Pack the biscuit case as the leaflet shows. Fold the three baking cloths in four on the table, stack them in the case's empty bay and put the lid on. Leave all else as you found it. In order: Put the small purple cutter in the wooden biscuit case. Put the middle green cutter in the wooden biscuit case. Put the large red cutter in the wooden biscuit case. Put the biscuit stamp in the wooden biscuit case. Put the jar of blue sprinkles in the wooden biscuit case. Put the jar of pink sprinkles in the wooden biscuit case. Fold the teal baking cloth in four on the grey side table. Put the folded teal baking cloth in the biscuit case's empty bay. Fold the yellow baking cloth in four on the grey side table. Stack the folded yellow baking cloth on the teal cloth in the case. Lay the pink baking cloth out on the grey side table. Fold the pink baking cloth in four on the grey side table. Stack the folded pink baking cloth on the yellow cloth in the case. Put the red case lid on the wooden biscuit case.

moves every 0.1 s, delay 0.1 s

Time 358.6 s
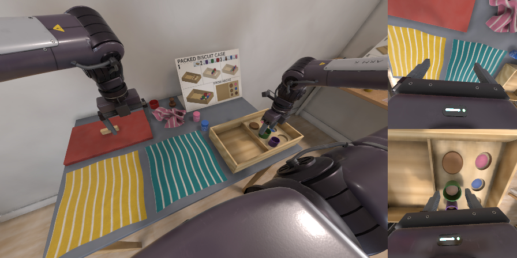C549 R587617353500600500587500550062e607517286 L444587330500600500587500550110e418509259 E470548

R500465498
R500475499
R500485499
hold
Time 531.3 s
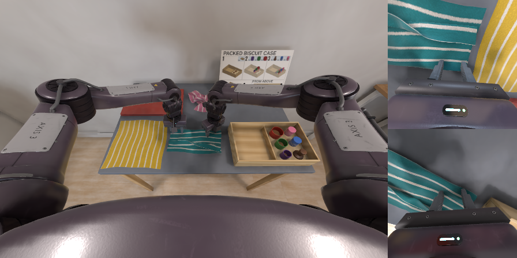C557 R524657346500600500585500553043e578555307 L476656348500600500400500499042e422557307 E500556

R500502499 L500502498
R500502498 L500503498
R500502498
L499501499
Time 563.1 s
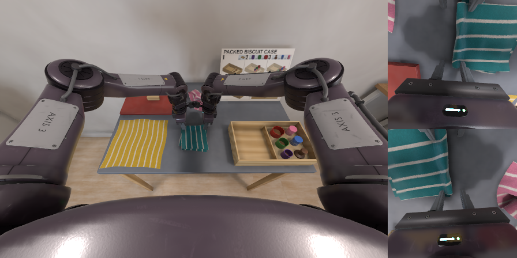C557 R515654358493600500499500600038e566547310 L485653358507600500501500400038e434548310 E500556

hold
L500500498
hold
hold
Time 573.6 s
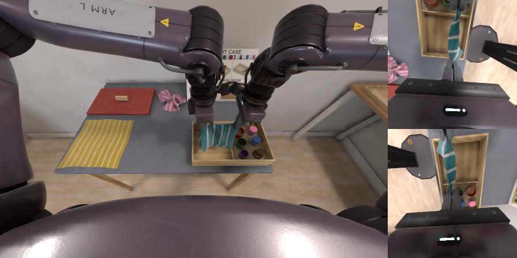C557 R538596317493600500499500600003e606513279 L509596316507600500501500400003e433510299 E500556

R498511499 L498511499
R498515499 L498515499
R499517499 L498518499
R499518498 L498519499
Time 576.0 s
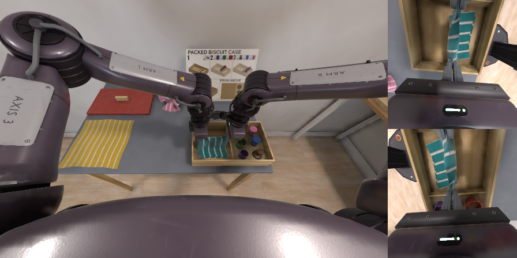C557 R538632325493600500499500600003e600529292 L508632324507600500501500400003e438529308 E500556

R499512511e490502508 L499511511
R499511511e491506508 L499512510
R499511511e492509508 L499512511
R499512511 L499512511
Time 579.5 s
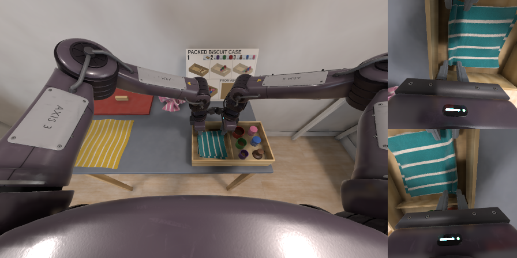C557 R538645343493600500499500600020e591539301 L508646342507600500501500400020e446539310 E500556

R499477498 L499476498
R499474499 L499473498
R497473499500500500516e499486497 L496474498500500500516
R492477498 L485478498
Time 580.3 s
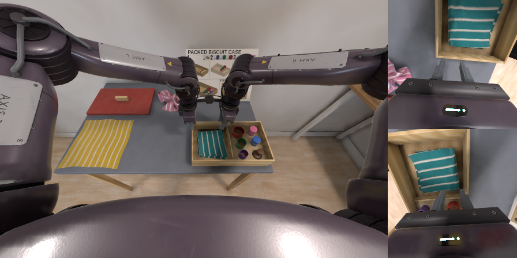C557 R531629342494600500499500600036e591530299 L494629341507600500501500400036e433526306 E500556

R480495497 L454496496
R480495497500500499500 L454496496500500501500e469495488
R480495496 L454495496e472493486
R480495496 L455495496e470500486
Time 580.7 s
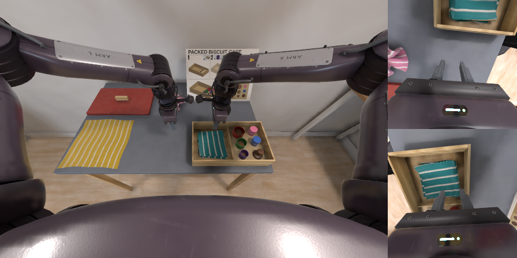C557 R523627341495600500499500600036e585529302 L475627340506600501501501400036e418524301 E500556

R480496496500500499500 L455496496500500501500e467507485
R480496497 L455496497e467511484
R480495497 L455495497e469511483
R483495496 L459496496499500501500
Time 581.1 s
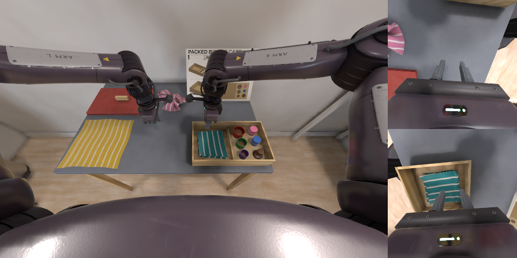C557 R514625340496600500499500600036e578529304 L455625339505600501501501400036e403525293 E500556

R486496496 L466496496
R491497498 L477497497500500501500
R495498499500500499500 L487498498
L495499499
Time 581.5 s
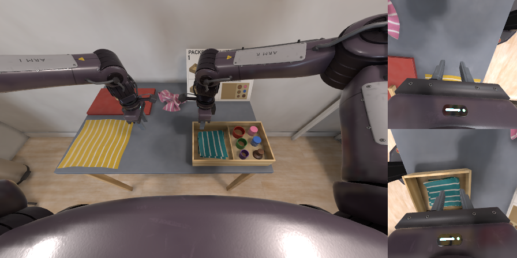C557 R509624339496600500499500600036e573528306 L442624338505600500501500400036e393527286 E500556

R500500499
L501499499
hold
hold
hold
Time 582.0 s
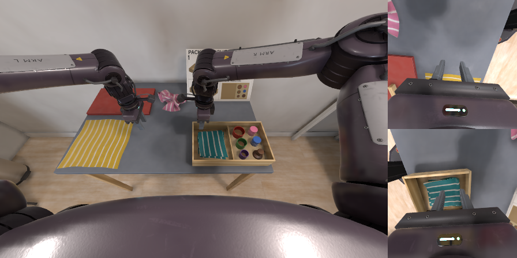C557 R508624339497600500499500600036e572528306 L440624338504600500501500400036e392527285 E500556

R502499498
R503499498 L502498499
R503499499
hold
hold
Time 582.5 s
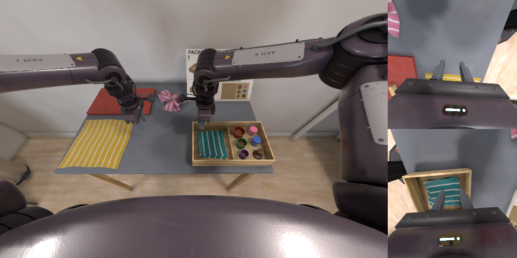C557 R509624339497600500499500600036e572528306 L441624338504600500501500400036e392527286 E500556

hold
B500501500
B500507500
B499515500
B499523500
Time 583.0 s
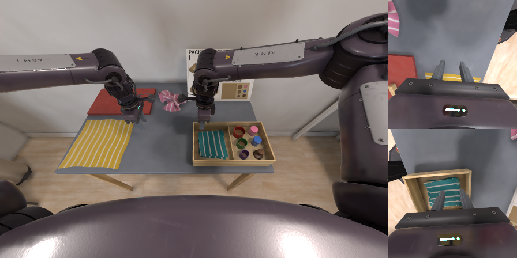C557 R508624339497600500499500600036e572528306 L440624338504600500501500400036e392527285 E500556

B499530501
B498537501
B498543501
B498548501
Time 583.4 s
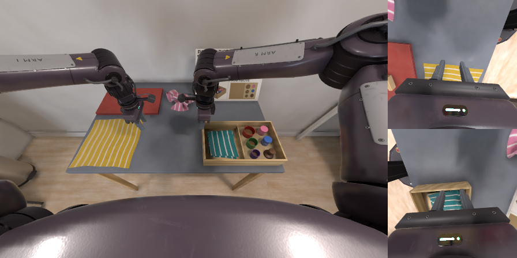C557 R508624339497600500499500600036e574528306 L440624338504600500501500400036e394527285 E500556

B497553501
B497556501
B497559501
B497561501
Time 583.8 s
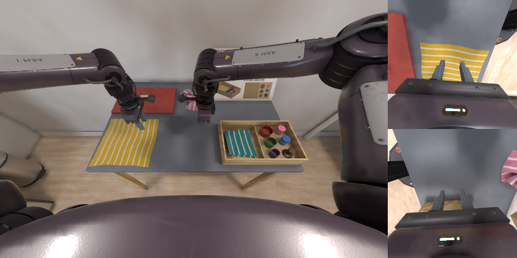C557 R508624339497600500499500600036e572528306 L441624338504600500501500400036e392527285 E500556

B497561501
B497560501
B497559501
B498556501
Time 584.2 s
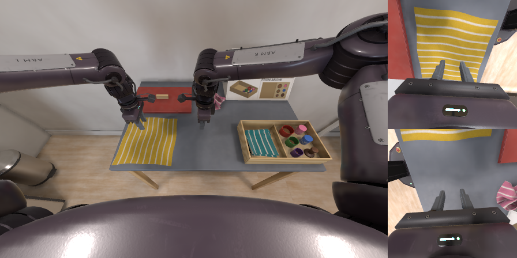C557 R509624339497600500499500600036e576528306 L441624338504600500501500400036e396527286 E500556

B498552501
B498548501
B498542501
L502499499 B498536501
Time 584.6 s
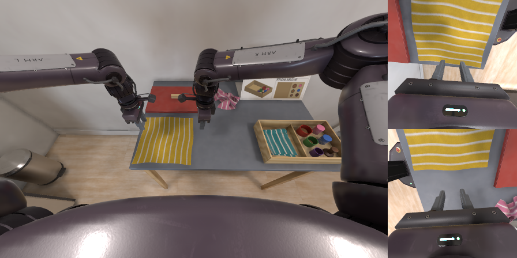C557 R509624339497600500499500600036e576528306 L441624338504600500501500400036e396527286 E500556

B498529500
B499522500
B499514500
B500507500
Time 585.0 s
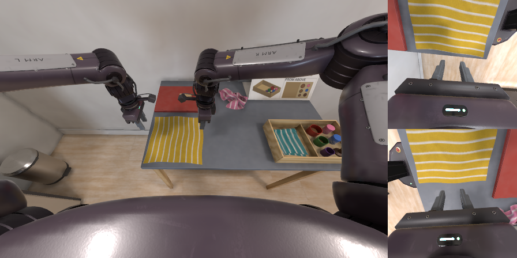C557 R509624339497600500499500600036e575528306 L442624338504600500501500400036e395527286 E500556

hold
hold
hold
hold
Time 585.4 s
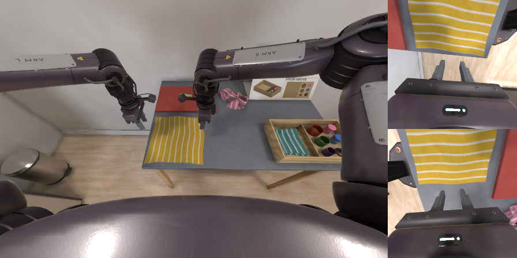C557 R509624339497600500499500600036e572528306 L441624338504600500501500400036e392527286 E500556

hold
R501504499 L501504499
R502510499 L503509499
R503519498500501500500 L504518500500501500500
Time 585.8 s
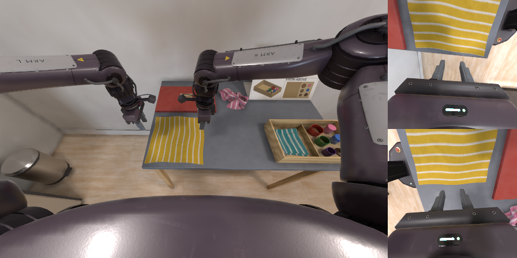C557 R509625339497600500499500600036e573529306 L441625338504600500501500400036e393527286 E500556

R503525498 L504525501e503519510
R502529498500501501500 L504529500500501501500e505522512
R502531498 L504530499e506518511
R503531498501501500500 L505531500501501500500e508515511
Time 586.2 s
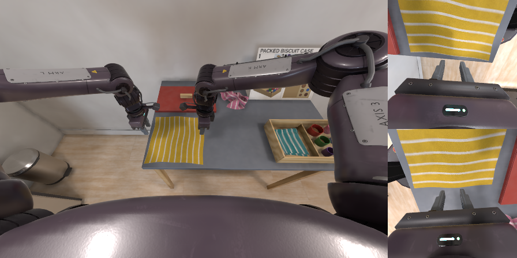C557 R509637338497600499500501600036e572535308 L442637339504600499499499400036e394534289 E500556

R503530497501502500500 L505530500
R502526497 L504526500500501500500
R502522498 L502522499
R501518499 L501517499
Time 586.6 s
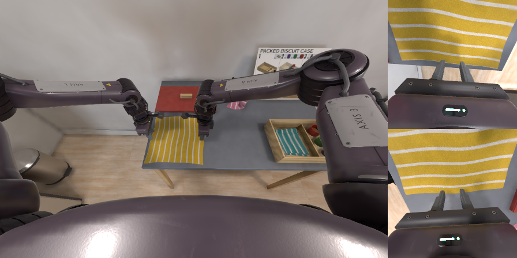C557 R510650338497600500502500600036e571542309 L444650339504600499498499400036e397540293 E500556

R500514499 L501513499
R500509499 L501509499
R501506499 L501506498
R501503499 L501503499
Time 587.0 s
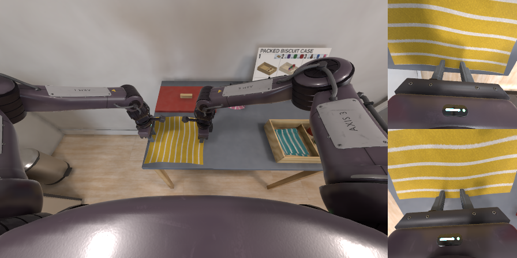C557 R510655338497600500502500600036e570547309 L444656339504600499498500400036e398544295 E500556

R501502499
L500501499
hold
hold
R501501499500500500494 L500501499500500500494
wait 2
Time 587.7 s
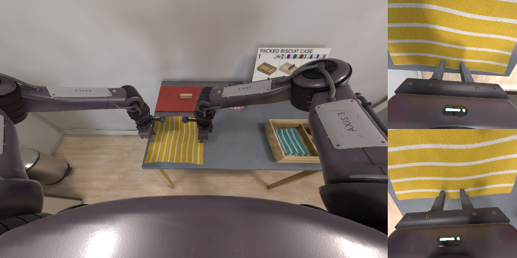C557 R510656338497600500502500600036e569547310 L444656339504600500498500400036e398544295 E500556

hold
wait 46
R501501499500500500494 L500501499500500500494
hold
hold
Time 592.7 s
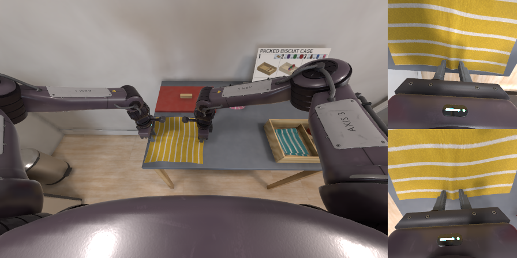C557 R510656338497600500502500600030e569547310 L444656339504600500498500400030e398544295 E500556

hold
R501501499500500500497
hold
hold
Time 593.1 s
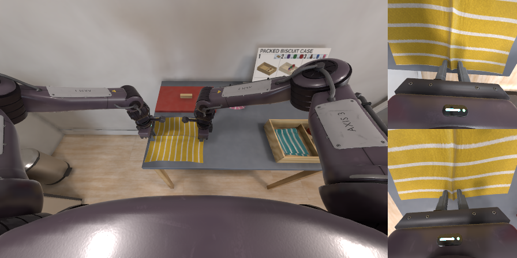C557 R510656338497600500502500600022e569547310 L444656339504600500498500400025e398544295 E500556

hold
hold
hold
R501501499500500500503
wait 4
R501501498500500500497
hold
hold
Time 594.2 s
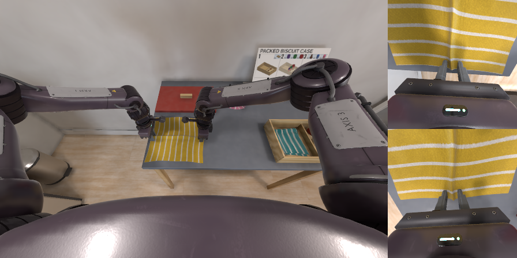C557 R510656338497600500502500600025e569547310 L444656339504600500498500400025e398544295 E500556

R501501499500500500509
hold
hold
hold
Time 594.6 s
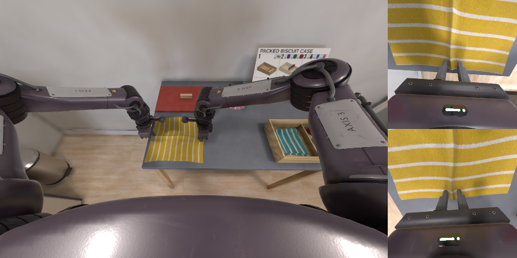C557 R510656338497600500502500600022e569547310 L444656339504600500498500400025e398544295 E500556

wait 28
R501501498500500500495 L501501499500500500494
hold
hold
hold
hold
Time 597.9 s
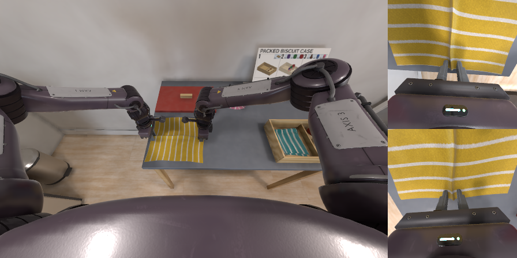C557 R510656338497600500502500600019e569547310 L444656339504600500498500400019e398544295 E500556

R502501499500500501497 L500501498500500500497
hold
hold
hold
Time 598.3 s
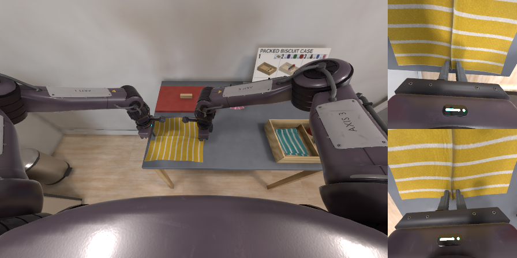C557 R510656338496600500502500600016e570547310 L444656339504600500498500400016e398544295 E500556

R501501499500500500497 L500501499500500501497
R501501499500500499497 L500501499500500501497
R501501498500500500497 L500501499500500500497
hold
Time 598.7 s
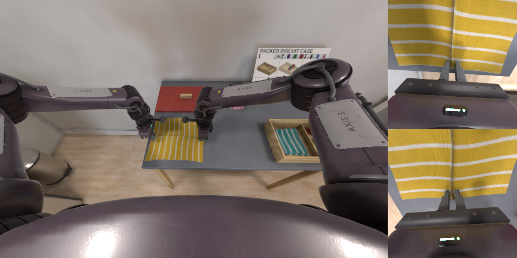C557 R510656338497600501501500600010e569547310 L444656339503600500498500400010e398544296 E500556

hold
hold
R501501499499500500497 L500501498500499500497
hold
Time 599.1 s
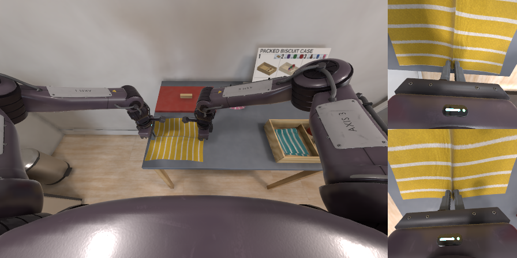C557 R510656338496600501501499600010e570547310 L444656339504600500498500400010e398544295 E500556

R501501499500500500497 L500501498500500500497
hold
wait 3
R501501498500500500504 L500501499500500500504
hold
